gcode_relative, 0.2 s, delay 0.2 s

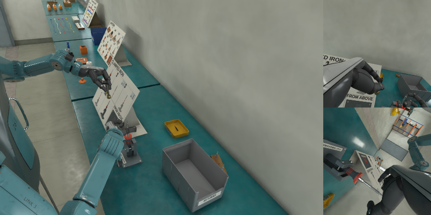R 495 9 188, 89 37 -25, -40 92 -6, 39, tips 13 10 115, 15 84 116, 6 43 74. L 467 155 296, 21 -79 -57, -97 -26 0, 0, tips 15 -37 125, 16 -57 125, 7 -44 68. Base. Camera 211 -697 788, 44 70 -56, 86 -51 5

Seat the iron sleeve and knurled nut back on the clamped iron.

T1 G91 G1 X-3.0 Y-0.9 Z0.0 A0.0 B0.0 C0.0 S39.5
T2 G91 G1 X0.0 Y0.0 Z0.0 A0.0 B0.0 C0.0 S0.5
